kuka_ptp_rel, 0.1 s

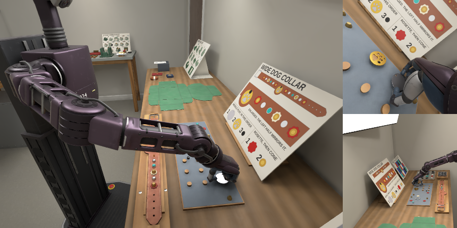R joints 84 27 -106 55 98 -35 -3, 668 -132 893, 0 0 -100, 87 50 0, 22, tips 13 15 91, 14 62 91, 5 37 60, -8 33 54, -18 33 49. Torso joints 674. Camera 642 -545 1339, -26 84 -48, 96 28 -4

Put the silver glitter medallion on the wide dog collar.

PTP_REL {A1 0.31, A2 0.10, A3 -0.12, A4 0.44, A5 -0.22, A6 -0.11, A7 0.49}
GRIP(7.0)
SET_thumb({thumb_x 0.1, thumb_y 1.3, thumb_z 0.1})
SET_index({index_x 1.1, index_y -1.7, index_z -0.2})
SET_middle({middle_x 0.0, middle_y 0.1, middle_z -1.7})
